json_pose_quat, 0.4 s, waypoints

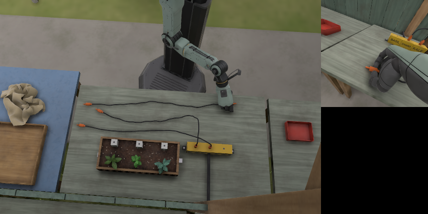R 246 475 -3, -13 32 -94, 90 44 3, 1, tips 23 40 127, 26 68 129, 8 53 85, -14 49 75. Base. Camera 925 370 1457, -31 -16 -94, -46 89 0
{"arm": {"position": [0.246, 0.475, -0.003], "rotation": [0.142, -0.518, -0.837, -0.106], "gripper": 0.001, "thumb": [0.023, 0.040, 0.127], "index": [0.026, 0.068, 0.129], "middle": [0.008, 0.053, 0.085], "ring": [-0.014, 0.049, 0.075]}, "base": [0.000, 0.000, 0.000]}

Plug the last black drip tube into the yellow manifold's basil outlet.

{"arm": {"position": [0.249, 0.475, 0.011], "rotation": [0.120, -0.511, -0.845, -0.102], "gripper": 0.000, "thumb": [0.024, 0.054, 0.122], "index": [0.027, 0.055, 0.123], "middle": [0.008, 0.053, 0.078], "ring": [-0.014, 0.050, 0.070]}}
